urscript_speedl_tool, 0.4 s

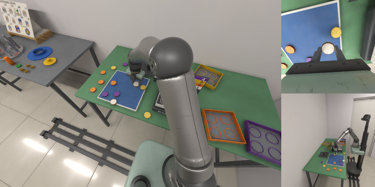R -32 596 495, 0 100 0, 90 0 -44, 44. Base. Camera 688, 0 83 56, 100 0 0

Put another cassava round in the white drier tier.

speedl(in_tool([-0.020, 0.238, -0.054, 0.01, 0.00, -0.09]), a=5)
rq_move(157)
set_base([0.000, 0.000, 0.000])
